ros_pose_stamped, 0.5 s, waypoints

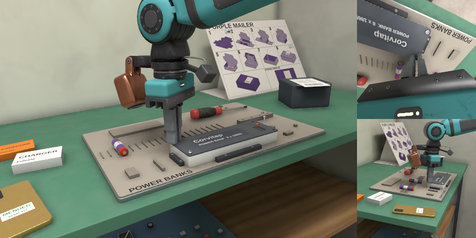R 476 183 898, 0 0 -100, -50 86 1, 7. Camera 25 431 1106, 82 -47 -32, -51 -86 -5
pose: {position: {x: 0.4758, y: 0.1832, z: 0.8983}, orientation: {x: 0.261, y: -0.965, z: -0.003, w: 0.000}}
gripper: {position: 0.0074}

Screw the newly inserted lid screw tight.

pose: {position: {x: 0.4762, y: 0.1831, z: 0.8991}, orientation: {x: -0.327, y: -0.945, z: 0.001, w: 0.002}}
gripper: {position: 0.0000}
